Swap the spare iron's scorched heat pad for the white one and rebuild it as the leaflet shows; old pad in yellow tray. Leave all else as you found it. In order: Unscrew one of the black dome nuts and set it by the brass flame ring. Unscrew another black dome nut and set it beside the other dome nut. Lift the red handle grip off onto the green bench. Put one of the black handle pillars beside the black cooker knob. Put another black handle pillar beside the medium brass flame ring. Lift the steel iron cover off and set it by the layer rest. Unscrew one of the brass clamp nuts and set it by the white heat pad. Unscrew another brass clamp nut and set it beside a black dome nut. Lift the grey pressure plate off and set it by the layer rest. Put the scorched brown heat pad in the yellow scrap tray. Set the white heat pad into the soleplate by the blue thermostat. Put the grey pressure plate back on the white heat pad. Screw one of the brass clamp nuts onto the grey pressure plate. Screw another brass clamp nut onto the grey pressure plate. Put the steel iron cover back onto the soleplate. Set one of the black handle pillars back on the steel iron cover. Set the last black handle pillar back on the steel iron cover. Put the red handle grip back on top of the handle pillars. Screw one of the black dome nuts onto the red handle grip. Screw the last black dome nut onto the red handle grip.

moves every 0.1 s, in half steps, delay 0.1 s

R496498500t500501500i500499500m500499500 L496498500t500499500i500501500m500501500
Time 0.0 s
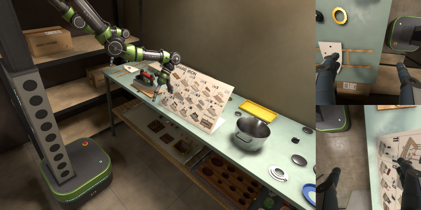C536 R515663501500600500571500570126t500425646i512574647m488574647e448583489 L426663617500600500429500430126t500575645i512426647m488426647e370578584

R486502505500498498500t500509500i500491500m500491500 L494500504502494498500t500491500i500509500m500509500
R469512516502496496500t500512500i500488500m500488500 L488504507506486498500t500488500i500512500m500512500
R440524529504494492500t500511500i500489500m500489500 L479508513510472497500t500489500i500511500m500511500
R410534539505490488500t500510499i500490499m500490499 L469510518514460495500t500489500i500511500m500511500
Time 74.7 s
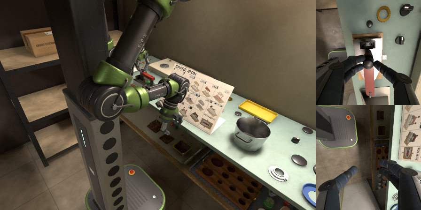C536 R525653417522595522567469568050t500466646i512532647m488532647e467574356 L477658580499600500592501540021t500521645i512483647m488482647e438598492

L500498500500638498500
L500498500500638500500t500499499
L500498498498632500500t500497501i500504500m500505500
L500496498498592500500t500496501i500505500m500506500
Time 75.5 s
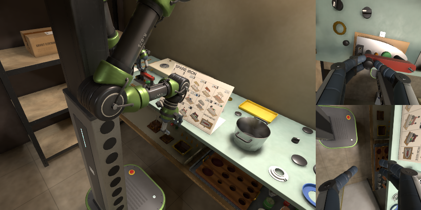C536 R525653417522595522567469568050t500466646i512532647m488532647e467574356 L477658580500600500575500434018t500520646i512486647m488484647e442594508

L500500498500410500500t500488496i500508497
L500498500500378500500t500492497i500506498m500508497
L500498500500366500500
L500498500502364498500
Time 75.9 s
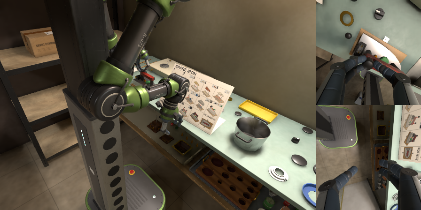C536 R525653417522595522567469568050t500466646i512532647m488532647e467574356 L477658580499600500598501481015t500518645i512487646m488485647e439597499

L500498500502364498500
L500496500502368498500
L502498500502374500500t500490496i500508497m500509496
L502496502502408498500t500491497i500506498m500508497
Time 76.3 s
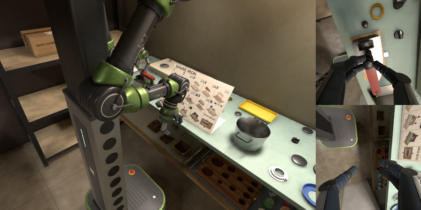C536 R525653417522595522567469568050t500466646i512532647m488532647e467574356 L477658580500600499581501558015t500518645i512487646m488485647e437598487

L504496502504450498500t500492498
L502496502502482498500t500492497i500507497m500509496
Lt500491497i500509497m500511496
Lt500489496i500510496m500512495
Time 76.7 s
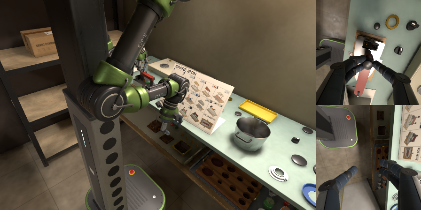C536 R525653417522595522566469568050t500466646i512532647m488532647e467574356 L477658580500600500559500581015t500518645i512486646m488484647e436598485

hold
hold
L502498500t500494498i500506498m500507498
L502498498500508500500t500499500i500501500m500501500
L502498498500542500500t500501500i500499500m500499500
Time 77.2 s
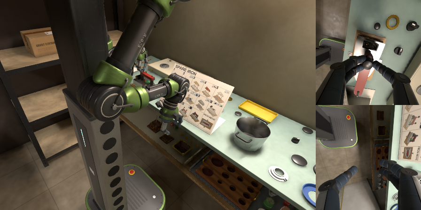C536 R525653417522595522567469568050t500466646i512532647m488532647e467574356 L477658580500600501560499580016t500518645i512486646m488484647e436598485

L502498496498582500500t500503500i500498500m500498500
L502498498498614500500i500498500m500497500
L502500498500630500500m500498500
L502498500500638498500
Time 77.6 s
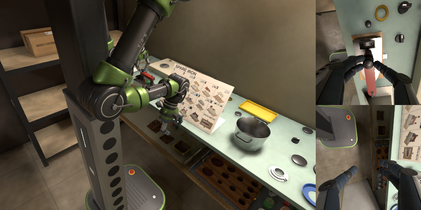C536 R525653417522595522567469568050t500466646i512532647m488532647e467574356 L477658580499600500594501535022t500521645i512483647m488481647e438598491

L500498498500640498500
L500498498498638498500t500499500i500501499
L500498498498634500500t500499501i500503500m500503500
L500498498498600500500t500497501i500505500m500506500
